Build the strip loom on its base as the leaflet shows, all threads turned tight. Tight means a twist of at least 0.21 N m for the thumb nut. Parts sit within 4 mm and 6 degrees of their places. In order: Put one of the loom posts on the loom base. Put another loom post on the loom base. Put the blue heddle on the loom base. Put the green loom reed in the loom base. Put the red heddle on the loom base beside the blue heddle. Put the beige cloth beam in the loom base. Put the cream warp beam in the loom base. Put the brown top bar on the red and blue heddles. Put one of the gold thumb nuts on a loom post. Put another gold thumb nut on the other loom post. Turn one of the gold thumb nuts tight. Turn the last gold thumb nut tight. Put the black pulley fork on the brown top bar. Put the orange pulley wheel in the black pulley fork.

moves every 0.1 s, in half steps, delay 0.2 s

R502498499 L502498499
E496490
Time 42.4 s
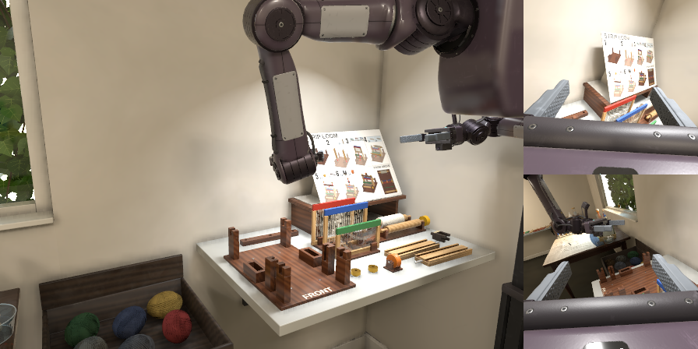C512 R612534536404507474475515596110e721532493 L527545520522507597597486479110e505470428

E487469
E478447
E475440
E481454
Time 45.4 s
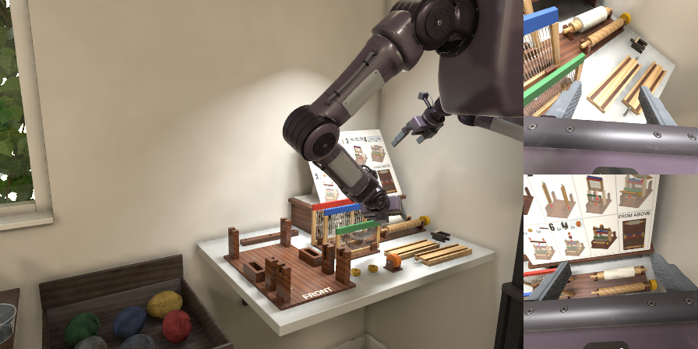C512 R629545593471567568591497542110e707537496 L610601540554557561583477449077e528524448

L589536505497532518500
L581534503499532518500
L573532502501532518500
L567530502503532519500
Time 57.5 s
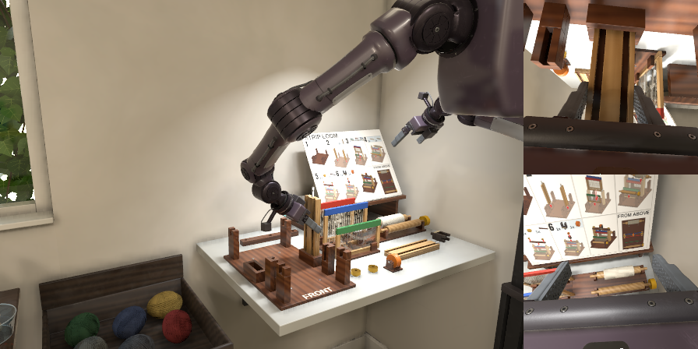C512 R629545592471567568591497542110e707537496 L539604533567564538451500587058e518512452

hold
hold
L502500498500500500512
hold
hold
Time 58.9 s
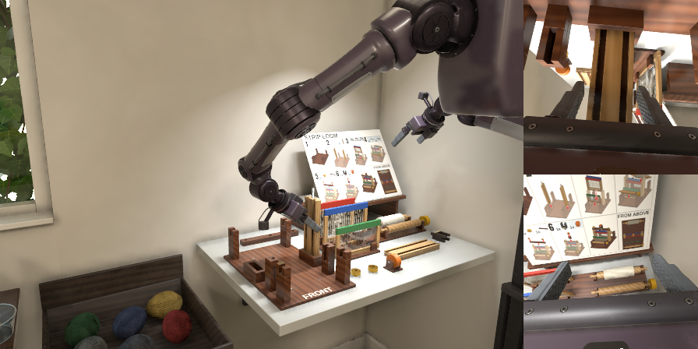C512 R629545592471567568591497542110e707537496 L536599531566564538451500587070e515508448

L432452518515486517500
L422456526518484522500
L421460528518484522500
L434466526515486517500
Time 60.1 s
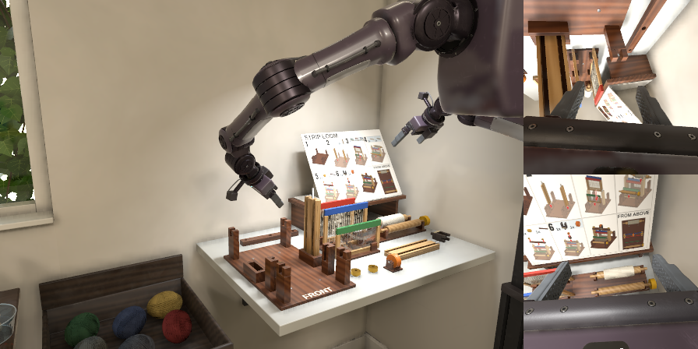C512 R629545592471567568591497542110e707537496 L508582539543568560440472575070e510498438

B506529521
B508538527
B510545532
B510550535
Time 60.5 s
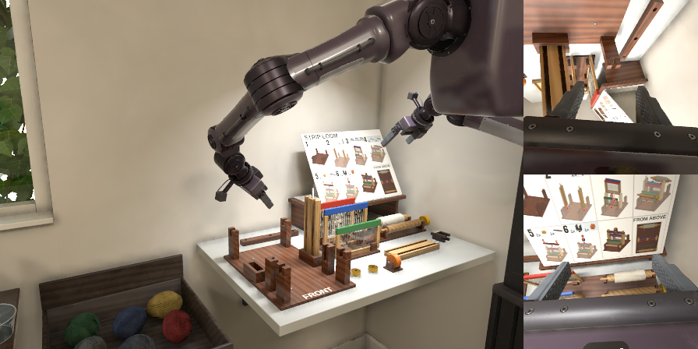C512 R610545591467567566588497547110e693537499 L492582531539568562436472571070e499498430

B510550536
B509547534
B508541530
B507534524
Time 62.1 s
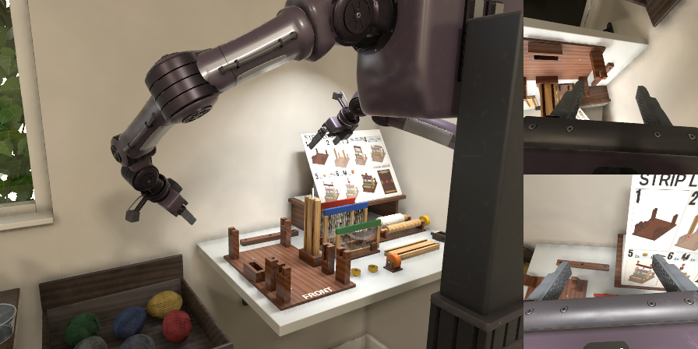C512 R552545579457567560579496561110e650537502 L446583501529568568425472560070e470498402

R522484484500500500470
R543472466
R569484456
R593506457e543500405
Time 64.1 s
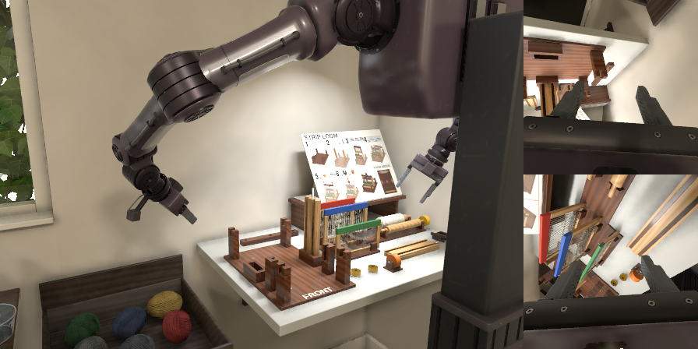C512 R625589561449586501575545452080e689514494 L446582501529568568425472560070e470498403

R523598486443540491500e460512578
R514598487448536489500e441526577
R504584486461528490500e440524563
R500562489475518492500
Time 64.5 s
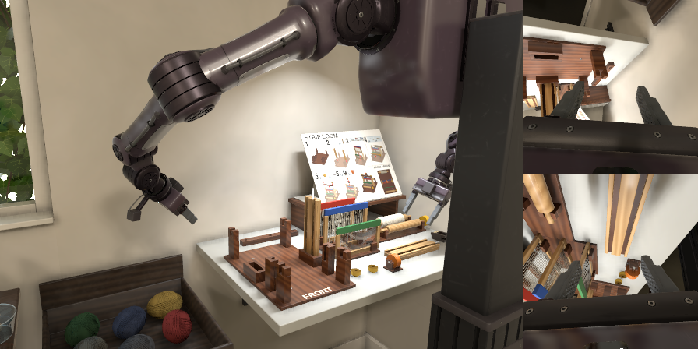C512 R630610558451584479556512418080e681517510 L446582501528568568425472560070e470498403

R500540491489508495500
R497522492
R498510495
hold
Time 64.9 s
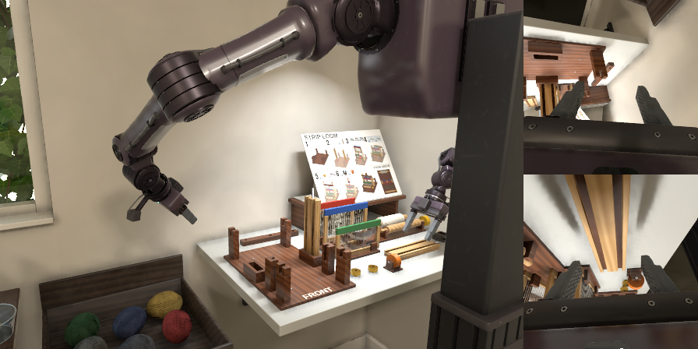C512 R630621557452583473549500413080e673520516 L446582501529568568425472560070e470498402

hold
hold
hold
R494516498
R487534494499500497500
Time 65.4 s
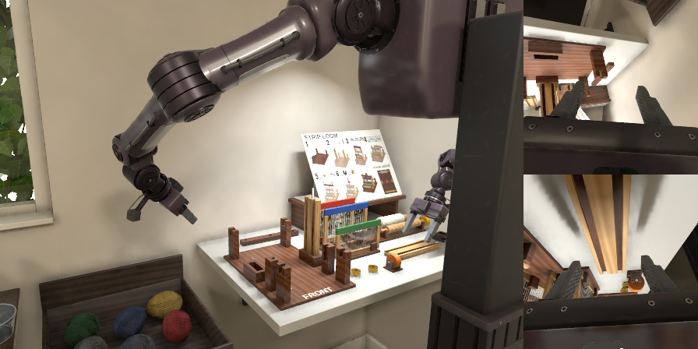C512 R629621557452584474549501413080e673520516 L446582501529568568425472560070e470498402

R485540494
R489538495
R492532494
R496522494
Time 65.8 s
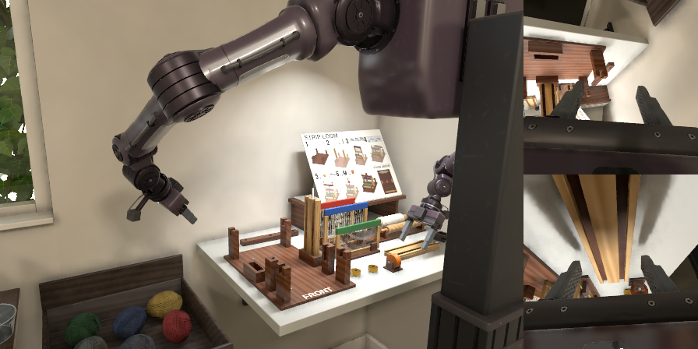C512 R626630556453584473549500413080e665523519 L446583501529568568425472560070e470498402

R499510497
hold
hold
hold
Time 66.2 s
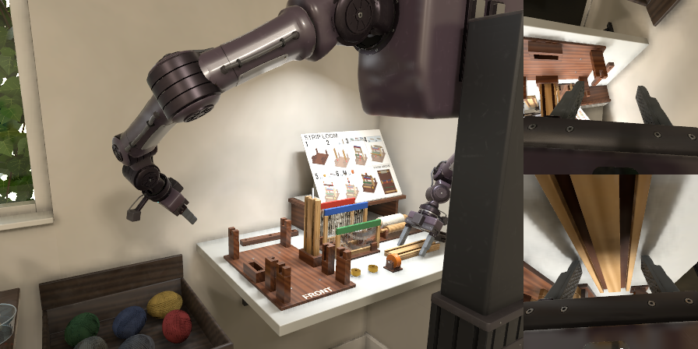C512 R626633556453584473549500413080e662524521 L446582501529568568425472560070e470498402

hold
R503500499
hold
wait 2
R501498498500500500460
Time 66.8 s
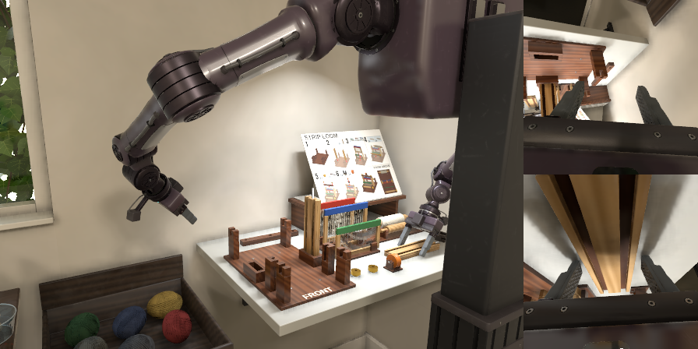C512 R626633556453584473549500413080e662524521 L446582501529568568425472560070e470498402

R501498498500500500460
R501498498502500501460
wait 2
R503500499500500500460
R503500499500500500490
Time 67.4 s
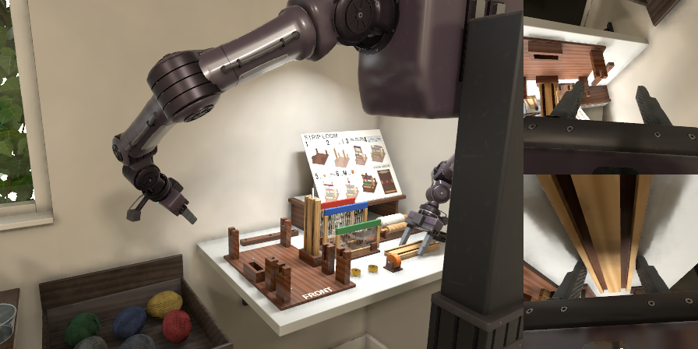C512 R626633556453584474549500413058e663524520 L446582501529568568425472560070e470498402

R503500499500500500490
R501488498500500500490
R503466499
R503454497496508494500
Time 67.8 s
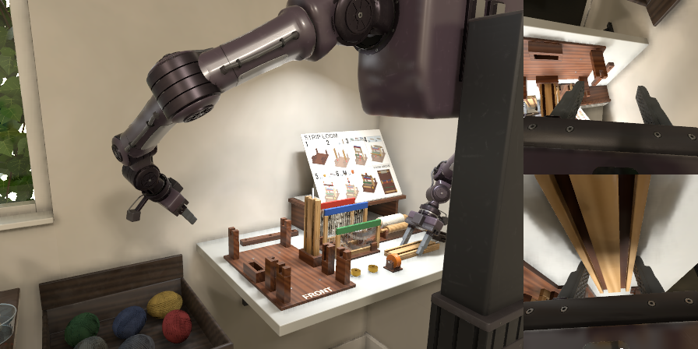C512 R626632556453584474549500413058e664524520 L446583501529568568425472560070e470498402

R506458496491524485500
R508468497488538477500
R512474497488544473500
R515478496490548472500
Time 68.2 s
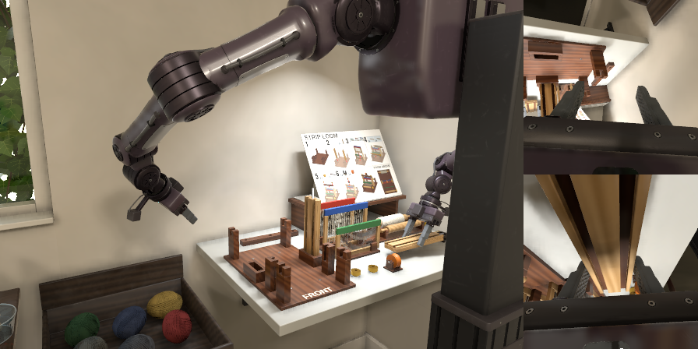C512 R627623555459588477529488405058e673522513 L446582501529568568425472560070e470498402

R518482495490550472500
R518484493491552474500
R520486494493552475500e510504467
R521488492496552474500
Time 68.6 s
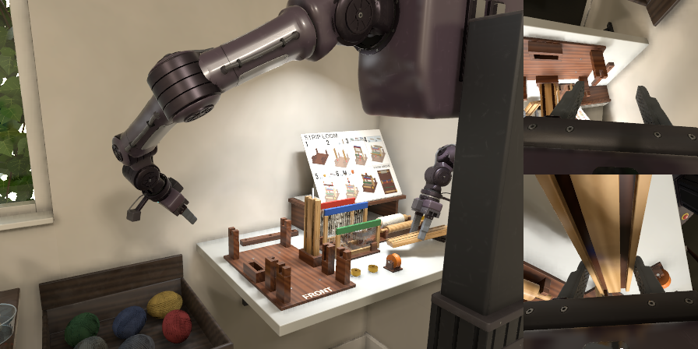C512 R630619555470594484492481402058e679521506 L446582501529568568425472560070e470498402

R521490492498554475500
R521492492499554478500
R521492492500554480500
R523494492502554479500
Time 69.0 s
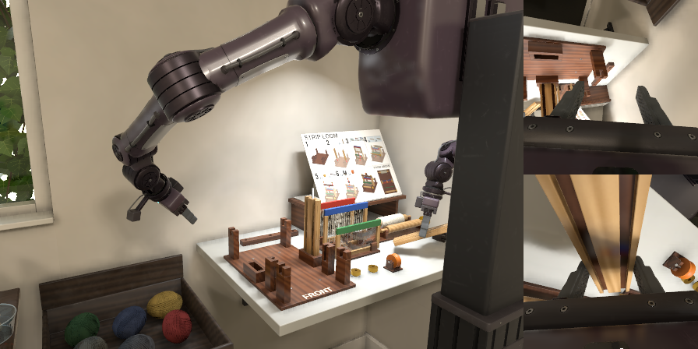C512 R635617553483598491450484415058e681522499 L446582501529568568425472560070e470498403

R523496492504554480500
R522496490506554481500
R521496492508554482500
R523496492509556484500
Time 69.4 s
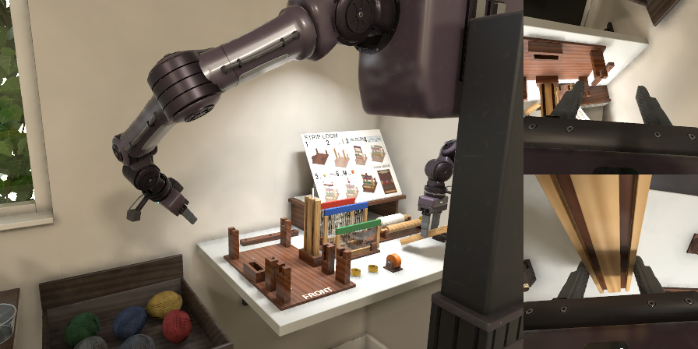C512 R640616552497600499418497443058e681523492 L446582501529568568425472560070e470498403

R523496492513556486500
R524498491515554485500
R524498491514554487500
R523500492518554488500
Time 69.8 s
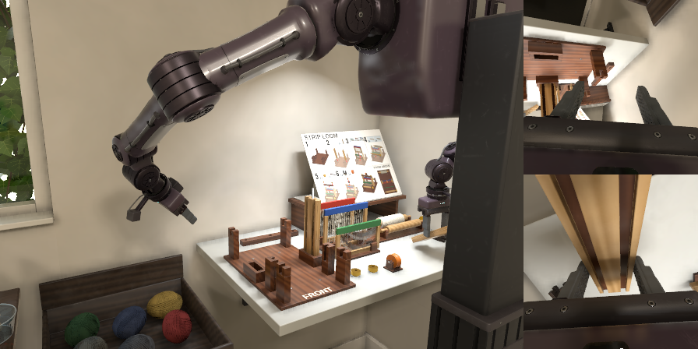C512 R645616550510599507402511483058e680524483 L446582501529568568425472560070e470498403

R523500492520552489500
R522502490522552490500
R524502491524552491500
R524504491524552491500
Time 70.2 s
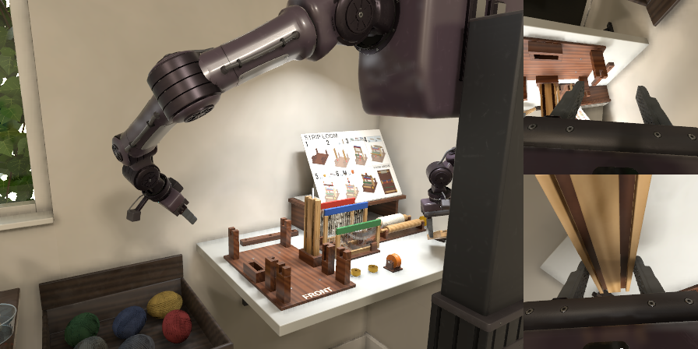C512 R650616548525596515407519532058e681523476 L446582501529568568425472560070e470498403

R525506493525550493500
R525508493528550495500
R523510492531550494500
R520514494530546496500
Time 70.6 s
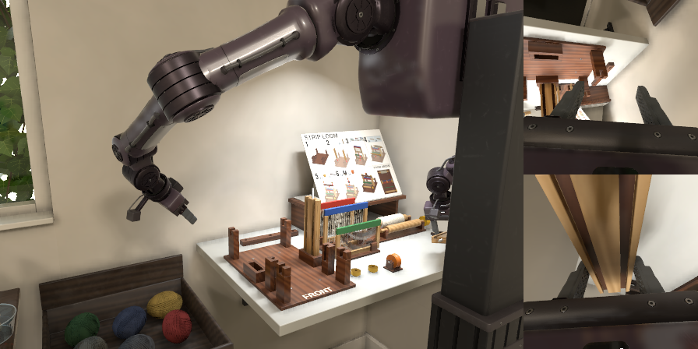C512 R655618547536591521425515564058e685520477 L446582501529568568425472560070e470498403

R515516496529540497500
R510516498522528499500e497504532
R504514500512514498500e495504522
R503512499e494508508
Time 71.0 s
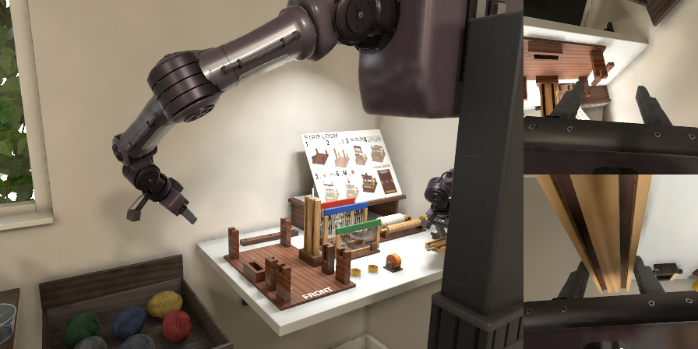C512 R658622546545585527448501585058e685519483 L446582501529568568425472560070e470498403

R501510498500502500500e494508504
R501508498
hold
hold
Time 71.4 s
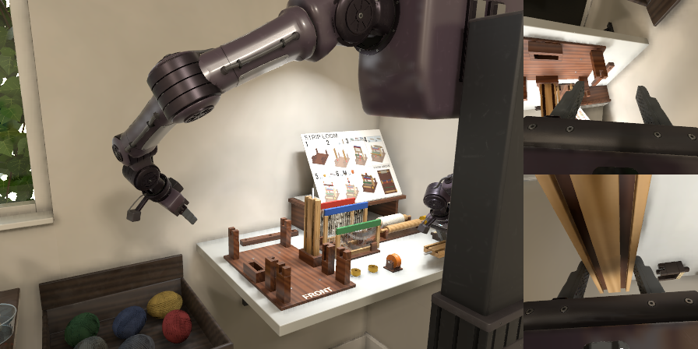C512 R658624546547584527451499587058e684521485 L446582501529568568425472560070e470498403

hold
R501518498
R500534500
R500532500
R500524500501500498500
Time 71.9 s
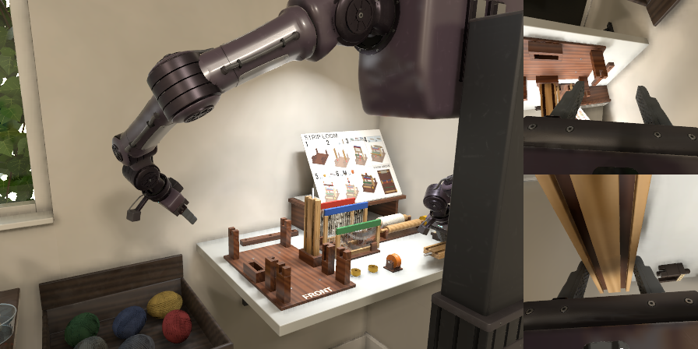C512 R658627546547584527451500587058e682523485 L446582501529568568425472560070e470498403

R503518499
R501512498
hold
hold
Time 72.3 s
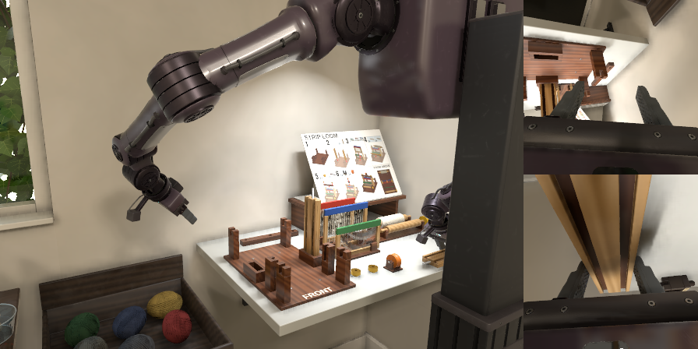C512 R658632546548584527451500587058e680525486 L446583501529568568425472560070e470498403

R503502499
hold
R503502499501500503512
hold
hold
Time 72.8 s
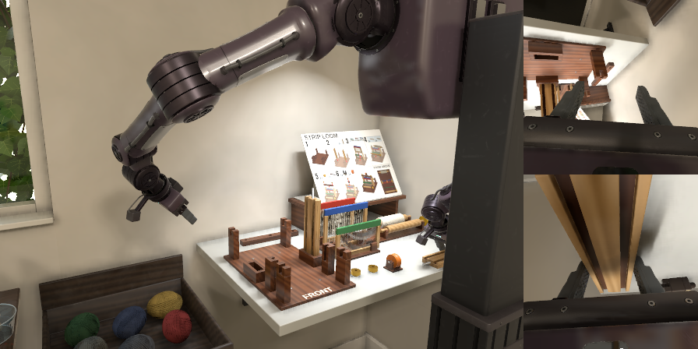C512 R658633546547584527451500587058e680525486 L446583501529568568425472560070e470498403

hold
R503502499500500500500
hold
R501496498
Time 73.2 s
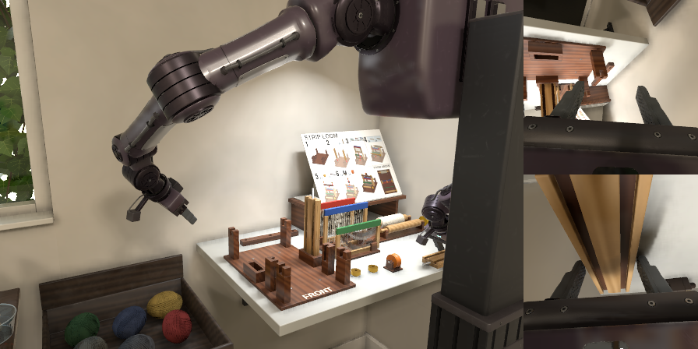C512 R658633546547584527451500587070e679525486 L446582501529568568425472560070e470498403

R491480492
R481462489
R475454498501498503500
R474454515503498503500
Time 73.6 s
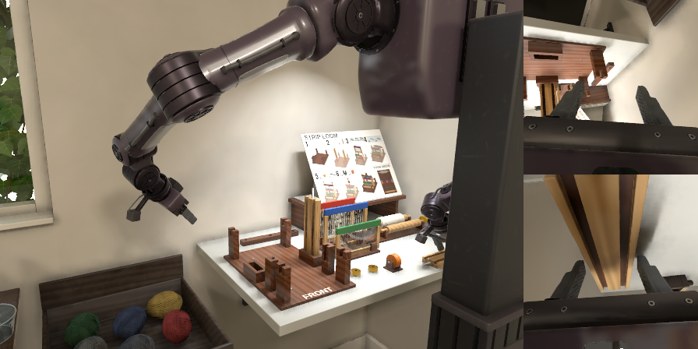C512 R655629545547584527450500587070e681523486 L446582501529568568425472560070e470498403

R474454545506496507500
R474452576509492510500e502496510
R476448586510490511500
R480444587512490512500
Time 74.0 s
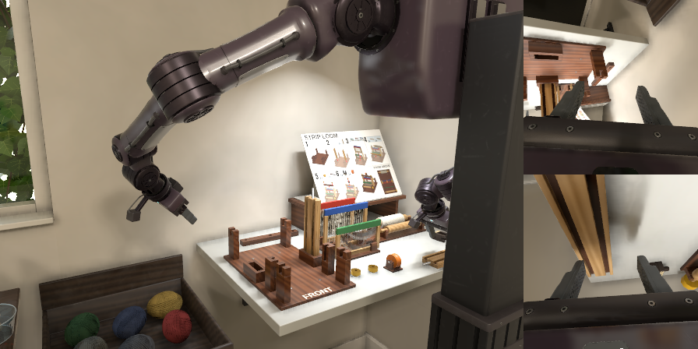C512 R649618554542585533447493585070e683522487 L446582501529568568425472560070e470498403

R482440582513490510500
R486436579513490510500
R489432576514490508500
R490428574515488506500e502496512
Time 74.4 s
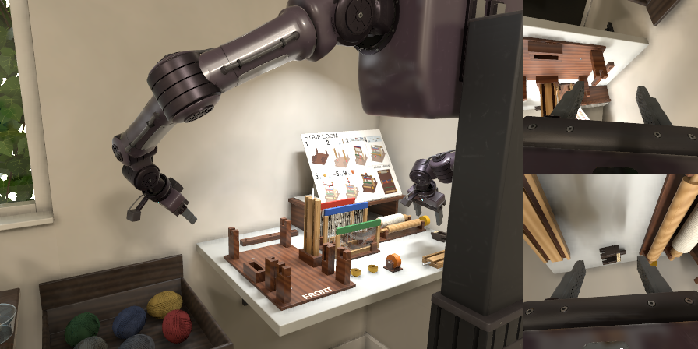C512 R644605573532584543442481579070e683522488 L446583501529568568425472560070e470498403

R492422573515488506500e503494512
R497420568515488505500e501498507
R501418564518488503500e502500505
R501418557516490503500e501500507
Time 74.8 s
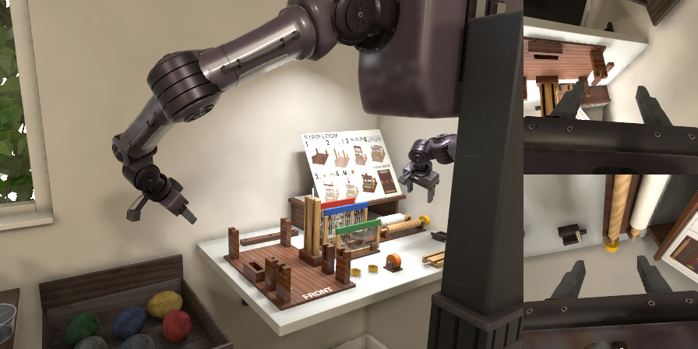C512 R642588589524580555436470571070e683521489 L446583501529568568425472560070e470498403

R504428547514490502500e499500506
R505444535510492502500e499498506
R504470517506496501500e499498506
R502490505e500500504
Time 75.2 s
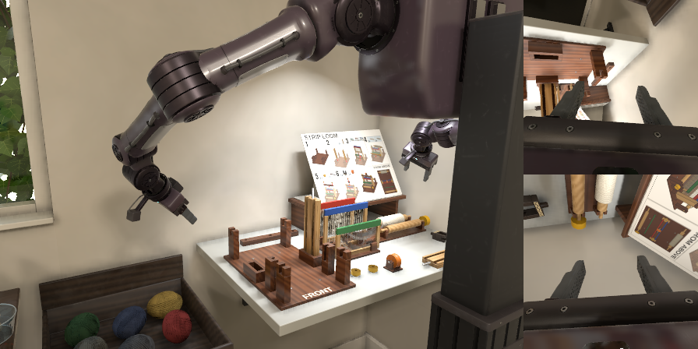C512 R643572600518574565432462562070e683521490 L446582501529568568425472560070e470498403

Re498500504
hold
hold
B500499500
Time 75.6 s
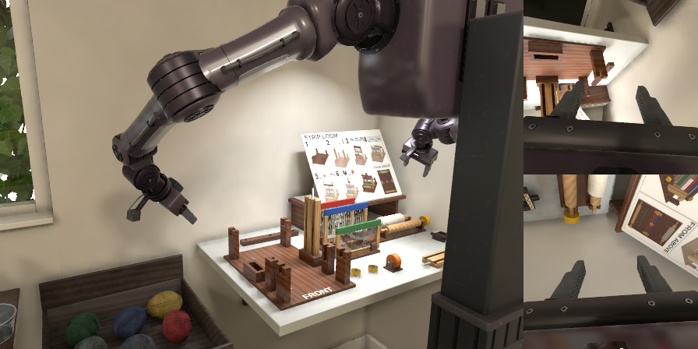C512 R643571601518573566431461562070e683521490 L446582501529568568425472560070e470498403

B500491500
B500478500
R508502501499500502500 B501468500
B501469500
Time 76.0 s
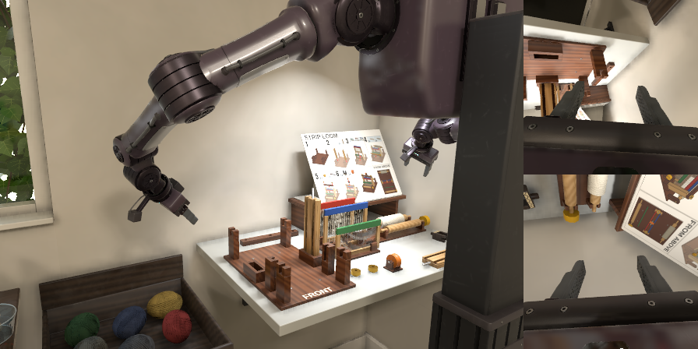C512 R645570602518573566431462561070e687521492 L448583502529568568425473560070e474498405

B500479500
hold
hold
hold
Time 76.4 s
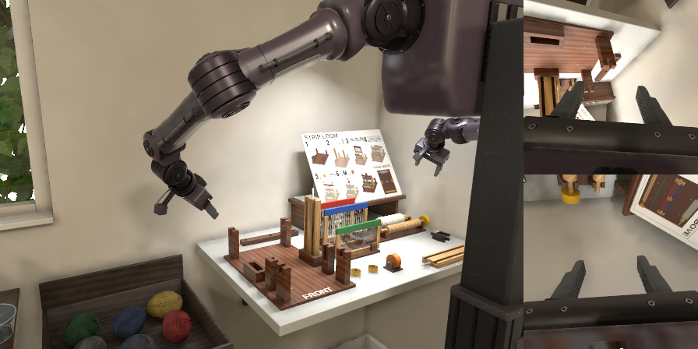C512 R658573610517574565432461562070e695521497 L461581509528569567425472560070e482498410

hold
hold
hold
hold
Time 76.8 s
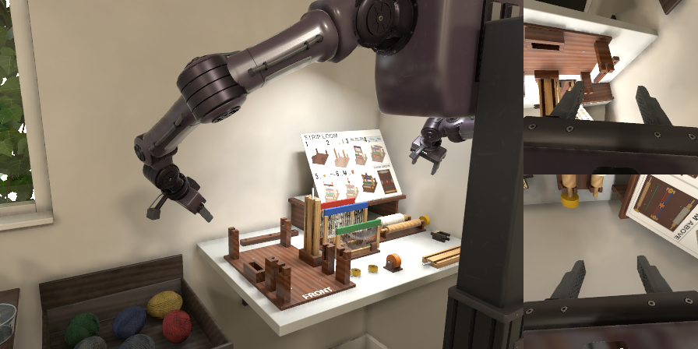C512 R653570607518573566431461561070e694521496 L456583507529568568425472560070e482498409

hold
hold
hold
R499500497 L499502497
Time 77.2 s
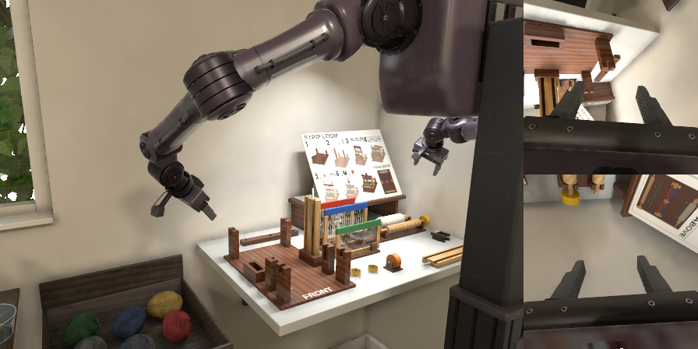C512 R655571608518573566431461562070e695521496 L458582508528568568425472560070e482498409

R503512499e498514504 L503510499e501514503
R504526500e499530502 L504524500e499528502
R504538500e499540502 L504536500e499540502
R503548499e498542504 L503546499e502548505
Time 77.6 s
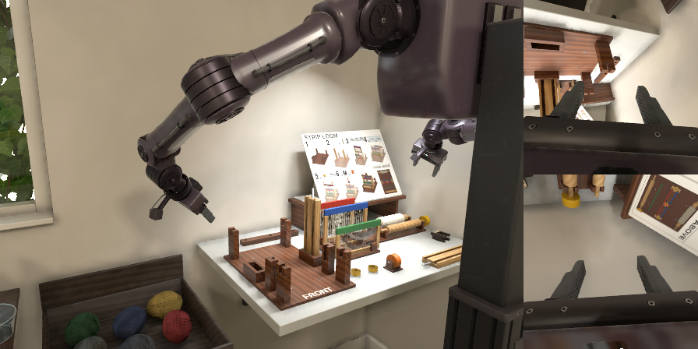C512 R654574608518573566431461562070e695524497 L458586507529568568425472560070e482501409

R501550498e498540504 L501550498e501550507
R501542498e498540504 L501542498e500544504
R501538498e498540504 L503536499e499540502
R501538498e498540504 L503536497e499540502
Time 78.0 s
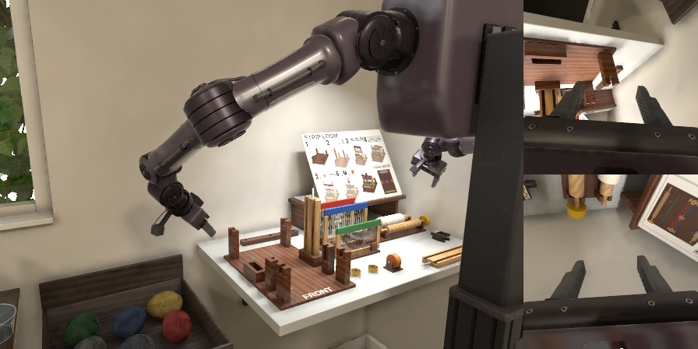C512 R654586608518573566431461562070e695533497 L458597508529568568425472560070e482511410

R503536499e499540502 L503536497e499540502
R503538499e499542502 L501538498e499542502
R501540498e499544502 L501540498e498544504
R501542498e497544501 L503540499e500544504
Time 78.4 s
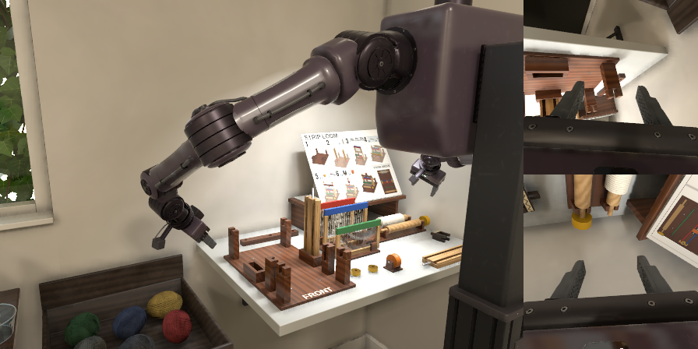C512 R654594608518573566431461562070e695542497 L458605507529568568425472560070e482520410

R501538498e497540501 L503536499e501542503
R503528499e497540501 L503526499e498534499
R503512499e497530501 L503512499e497520497
L501502498
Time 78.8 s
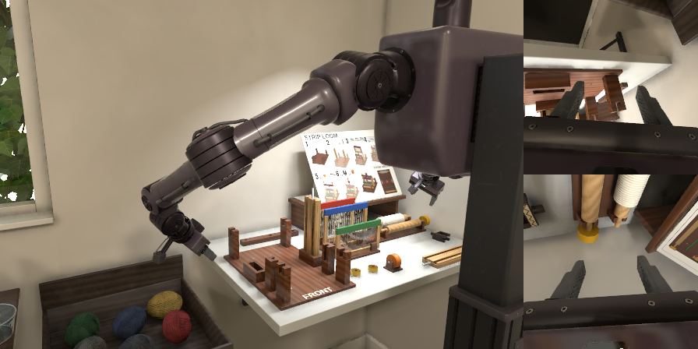C512 R654602608518573566431461562070e695551497 L458613507529568568425472560070e482529410

hold
hold
hold
R501470498 L520474494500502500510
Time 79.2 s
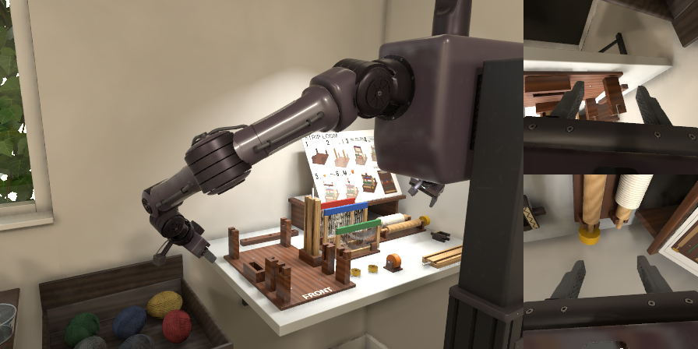C512 R654602608518573566431461562070e695552497 L458614507529568568425472560070e482529409

R501440498 L540450489498502499500
R503430497 L566448483499502497500
R503440497 L590458483499504497500
R503464499 L602466485499506497500
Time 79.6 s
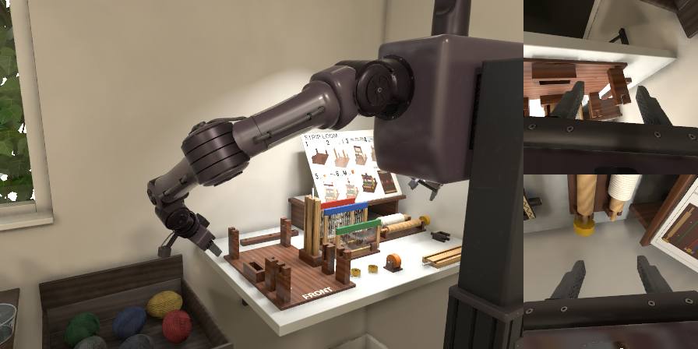C512 R654590607517573566431461561070e691556494 L469605505530568566425474561080e481521402

L603472488497506497500
L607478490498506495500
L609480490498506495500
L609484490498508495500
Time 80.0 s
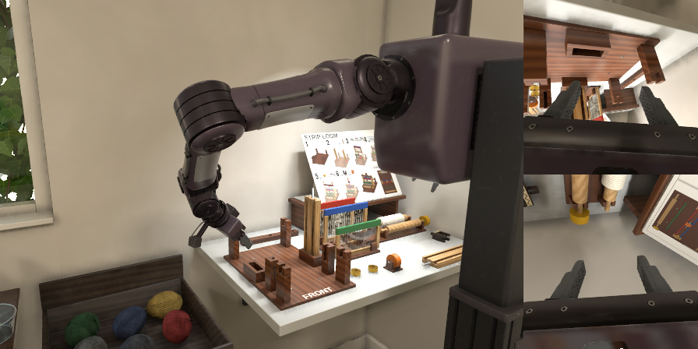C512 R654587608518573566431461562070e687559493 L489600503535569564427477565080e479506399

L606486491500508496500
L605488493500506496500
L606490496497506497500
L607492499497508497500
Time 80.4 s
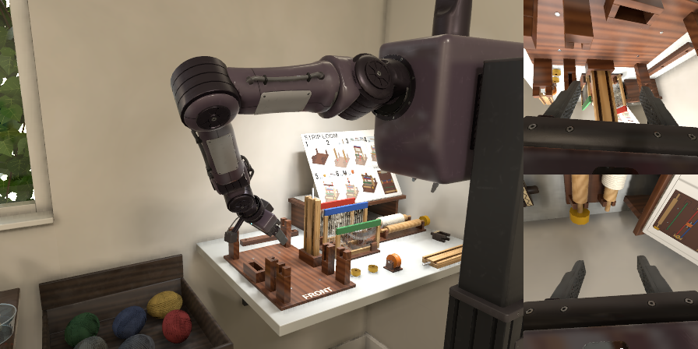C512 R654587608518573566431461562070e687559493 L513597502540568561430480568080e479502400

L608494503498508495500
L607496505496508494500
L605496509498508495500
L606498511498508495500
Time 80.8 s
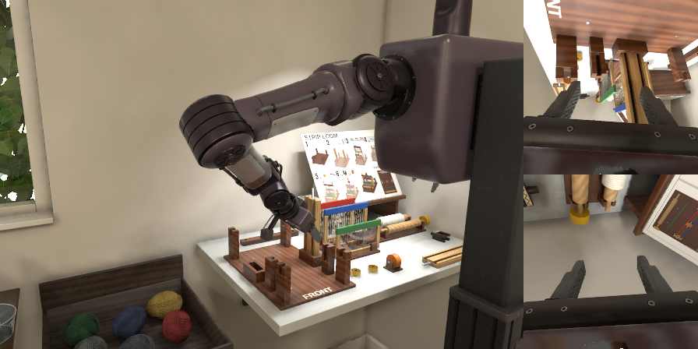C512 R654587608518573566431461562070e687559493 L540596503547568556434485573080e485521396

L607500514495508496500
L607502516497508497500
L603504519498508495500
L602506520498506495500
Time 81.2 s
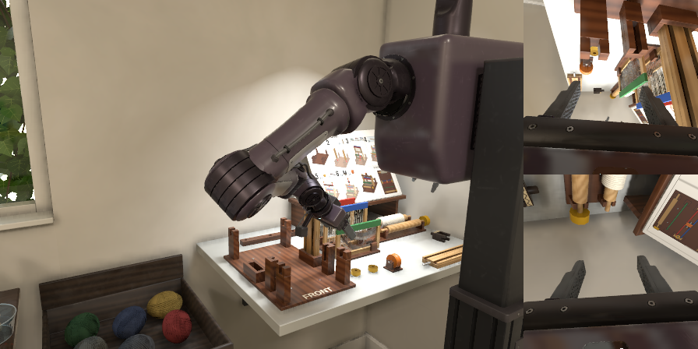C512 R655588608518573566431461562070e687559493 L564596507552568552438488577080e494542401

L603506523498506495500
L600508526497508497500
L599508528497508497500
L598512530498506495500
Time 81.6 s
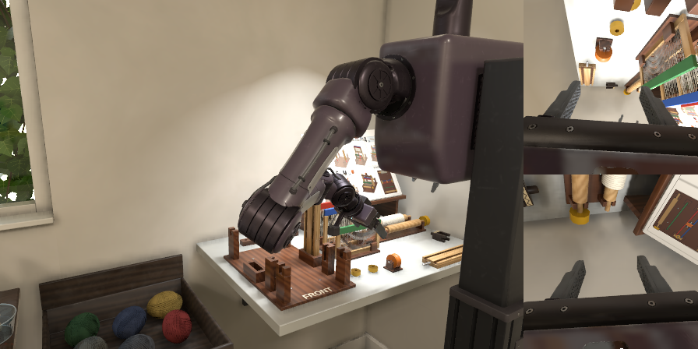C512 R655588608518573566431461562070e687559493 L584598512557567548441492581080e507559412

L597514533498506495500
L596518535497506497500
L593520536497506497500
L592524535498506495500
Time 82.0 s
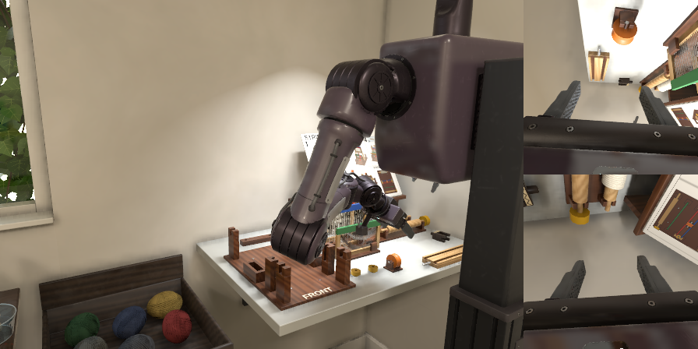C512 R655588608518573566431461562070e687559493 L606601520561566544445495584080e521569425

L589530536498504495500
L583540536499504497500
L573548534499504497500
L552548525
